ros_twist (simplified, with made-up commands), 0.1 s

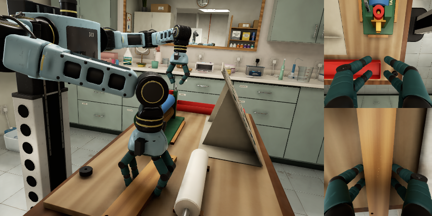R 525 -357 29, 0 0 -100, 100 -10 0, 58, tips 18 -38 131, 19 36 131, -19 36 131, -19 -36 131. L 454 246 175, 0 -7 -100, -100 -1 0, 25, tips 19 20 131, 19 -21 131, -19 -21 131, -19 21 131. Base. Camera 666 -779 340, -25 93 -28, 96 28 6

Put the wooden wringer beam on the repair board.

right_twist: {linear: {x: -0.003, y: 0.003, z: 0.111}, angular: {x: 0.00, y: 0.00, z: 0.00}}
right_gripper: {position: 0.049}
right_thumb: {thumb_x: 0.000, thumb_y: 0.068, thumb_z: -0.010}
right_index: {index_x: 0.000, index_y: -0.081, index_z: -0.009}
right_middle: {middle_x: 0.000, middle_y: -0.088, middle_z: -0.015}
right_ring: {ring_x: 0.000, ring_y: 0.078, ring_z: -0.009}
left_twist: {linear: {x: 0.002, y: -0.022, z: -0.001}, angular: {x: 0.00, y: 0.00, z: 0.00}}
left_gripper: {position: 0.026}
left_thumb: {thumb_x: 0.000, thumb_y: 0.000, thumb_z: 0.000}
left_index: {index_x: 0.000, index_y: 0.000, index_z: 0.000}
left_middle: {middle_x: 0.000, middle_y: 0.000, middle_z: 0.000}
left_ring: {ring_x: 0.000, ring_y: 0.000, ring_z: 0.000}
cmd_vel: {linear: {x: 0.000, y: 0.000}, angular: {z: 0.00}}
